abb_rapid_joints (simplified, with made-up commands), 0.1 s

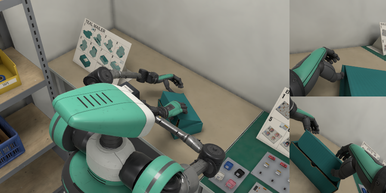R joints 75 12 -89 99 5 -97 94, 537 53 129, 44 -8 -89, 87 -18 45, 46, tips 16 16 124, 21 76 125, 4 77 125, -12 77 121, -27 79 110. L joints 96 28 -138 46 46 33 112, 717 168 98, 13 -72 -68, -96 9 -27, 43, tips 15 -18 125, 21 -77 126, 4 -76 125, -12 -77 122, -28 -79 109. Torso joints 254. Base. Camera -379 -485 1269, 56 45 -70, 63 -77 0
T_ROB_R: MoveAbsJ [75.0,12.1,-89.1,99.5,5.1,-97.5,94.3], v10, fine, tool0;
T_ROB_R: g_MoveTo 45.7;
T_ROB_R: Set_thumb [15.5,15.8,124.5];
T_ROB_R: Set_index [21.0,76.2,124.9];
T_ROB_R: Set_middle [4.4,76.9,125.4];
T_ROB_R: Set_ring [-12.4,76.7,121.5];
T_ROB_R: Set_little [-27.5,78.9,109.5];
T_ROB_L: MoveAbsJ [96.5,27.8,-138.1,46.1,46.3,33.5,111.9], v10, fine, tool0;
T_ROB_L: g_MoveTo 43.4;
T_ROB_L: Set_thumb [15.1,-17.8,124.5];
T_ROB_L: Set_index [20.6,-76.5,125.7];
T_ROB_L: Set_middle [4.2,-75.9,124.8];
T_ROB_L: Set_ring [-12.1,-76.8,121.6];
T_ROB_L: Set_little [-27.7,-78.7,109.4];
Set_torso [254.5];
Set_base [0.0,0.0,0.0];

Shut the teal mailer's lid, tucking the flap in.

T_ROB_R: MoveAbsJ [74.5,11.2,-93.9,99.0,-1.2,-98.4,98.2], v200, fine, tool0;
T_ROB_R: g_MoveTo 42.1;
T_ROB_R: Set_thumb [15.6,18.8,124.4];
T_ROB_R: Set_index [21.1,76.0,124.8];
T_ROB_R: Set_middle [4.4,76.6,125.3];
T_ROB_R: Set_little [-27.6,79.1,109.5];
T_ROB_L: MoveAbsJ [96.2,27.7,-138.0,46.0,46.3,33.4,111.7], v30, fine, tool0;
T_ROB_L: g_MoveTo 50.9;
T_ROB_L: Set_thumb [14.0,-10.0,125.1];
T_ROB_L: Set_little [-27.0,-79.4,108.8];
Set_base [-0.1,-0.1,0.0];
